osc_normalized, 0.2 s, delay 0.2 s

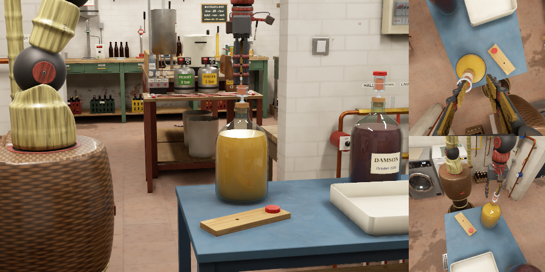R 606 89 384, 0 0 -100, -41 -91 0, 48. Camera 32 -1399 527, 29 94 -20, 96 -29 -1

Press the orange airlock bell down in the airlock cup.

[0.007, 0.003, 0.006, 0.000, 0.000, 0.000, 0.27]
